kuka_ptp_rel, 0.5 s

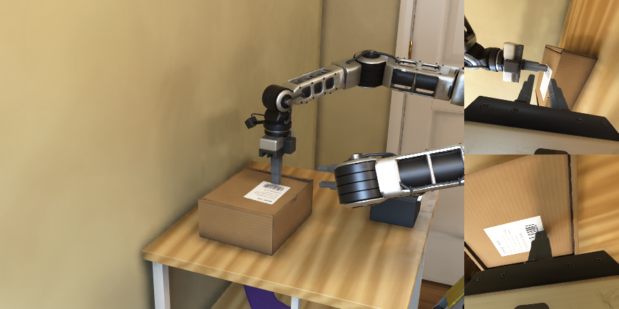R joints 98 15 -107 65 -77 80 62, 547 -82 115, 0 0 -100, -25 -97 0, 0. L joints 78 10 -115 121 -14 -98 18, 424 -57 142, 95 -29 -14, -14 4 -99, 29. Torso joints 359. Base. Camera 337 1217 652, 23 -91 -34, -97 -24 0

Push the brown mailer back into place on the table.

R: PTP_REL {A1 0.93, A2 0.27, A3 0.44, A4 0.21, A5 0.44, A6 1.00, A7 -0.06}
